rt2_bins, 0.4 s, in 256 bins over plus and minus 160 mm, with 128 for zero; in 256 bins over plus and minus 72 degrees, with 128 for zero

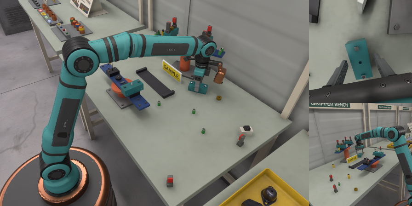R 846 -35 34, 0 0 -100, 74 68 0, 66. Base. Camera 221 -806 787, 32 67 -67, 90 -44 0

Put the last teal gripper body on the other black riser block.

0 128 128 126 128 128 127 102 128 128 128
